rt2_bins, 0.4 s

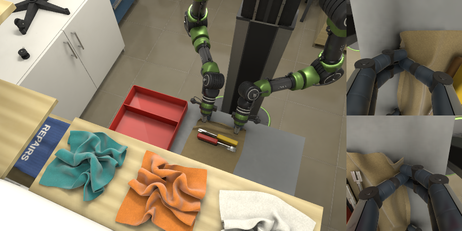R 289 -134 17, 0 0 -100, -100 1 0, 0, tips 0 -1 144, 12 2 146, -12 3 147. L 293 26 15, 0 0 -100, 100 -1 0, 0, tips 0 1 140, 12 -4 144, -12 -4 144. Base. Camera 891 22 1183, -42 -24 -88, -37 93 -8

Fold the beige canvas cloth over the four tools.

0 128 128 129 128 128 128 255 128 128 128 128 128 128 128 128 128 129 128 129 128 128 128 255 128 127 128 128 129 128 128 129 128 128 128 128
